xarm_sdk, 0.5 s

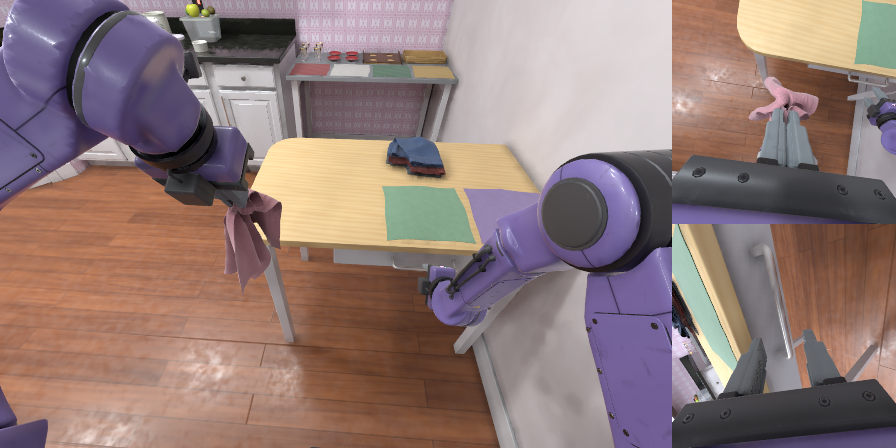R 564 -197 779, 74 0 -67, -67 0 -74, 44. L 414 170 1149, 47 0 -88, 0 -100 0, 5. Base. Head 5 45. Camera 131 7 1389, 70 6 -71, 9 -100 0
right.set_servo_cartesian([563.7, -197.1, 778.7, -132.4, 0.1, -90.0])
right.set_gripper_position(397)
left.set_servo_cartesian([413.7, 170.5, 1149.0, -179.9, -28.2, -0.1])
left.set_gripper_position(45)
base.move(0.0, 0.0, 0.0)
head.move(5.0, 45.0)

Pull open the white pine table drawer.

right.set_servo_cartesian([583.0, -198.1, 758.2, -124.9, 0.2, -89.9])
right.set_gripper_position(384)
left.set_servo_cartesian([413.6, 170.5, 1149.0, -179.9, -28.1, -0.1])
left.set_gripper_position(62)
base.move(-0.1, 0.0, 0.0)
head.move(5.1, 45.0)
